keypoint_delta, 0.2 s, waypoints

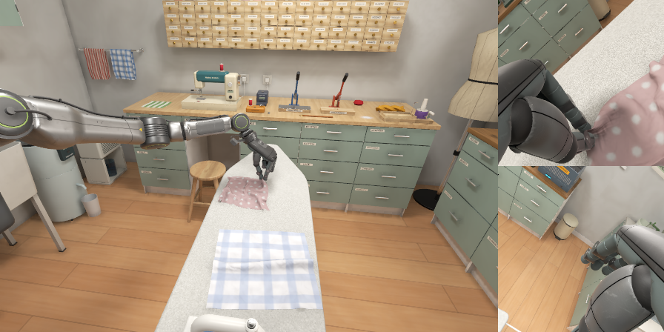R 52 -99 209, 0 100 0, 99 0 -14, 114, tips 18 -13 147, 25 124 148, 5 125 149, -15 125 145, -33 123 122. L 68 557 920, 0 100 -1, -95 1 32, 0, tips 18 -46 149, 20 -63 150, 7 -52 76, -11 -49 69, -25 -48 62. Camera 1469, 0 48 88, 100 -1 0

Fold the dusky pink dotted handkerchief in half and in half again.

R500500500500500500500500500 L489495488493500500504500504t501484495i503516494m500499498r499499498l500499499
